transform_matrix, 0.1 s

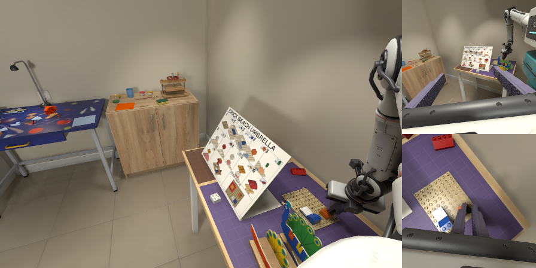R 171 -679 48, 17 -34 -92, -89 -45 0, 14. L 377 272 377, 28 -95 -16, -96 -29 4, 128. Base. Head -37 32. Camera 141 -53 620, 68 -51 -53, -60 -80 0
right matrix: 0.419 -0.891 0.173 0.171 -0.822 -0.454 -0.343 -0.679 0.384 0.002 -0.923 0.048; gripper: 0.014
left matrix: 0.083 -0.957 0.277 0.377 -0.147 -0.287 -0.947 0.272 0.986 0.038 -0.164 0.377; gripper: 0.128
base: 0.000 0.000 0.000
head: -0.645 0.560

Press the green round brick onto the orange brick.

right matrix: 0.420 -0.891 0.172 0.171 -0.823 -0.454 -0.342 -0.679 0.383 0.001 -0.924 0.048; gripper: 0.000
left matrix: 0.083 -0.957 0.277 0.377 -0.147 -0.287 -0.947 0.272 0.986 0.038 -0.165 0.377
